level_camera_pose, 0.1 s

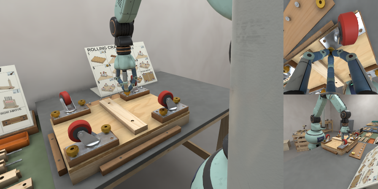R -78 242 665, 0 100 0, 87 0 -49, 9, tips 0 -13 147, 8 8 146, -11 7 146. Base. Camera 352, -2 39 92, 100 5 0
R480561416500600500587500451009t500500500i500500500m500500500 B500500500

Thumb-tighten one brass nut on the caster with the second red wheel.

R480562416500600501569500428014i505502502m496500502
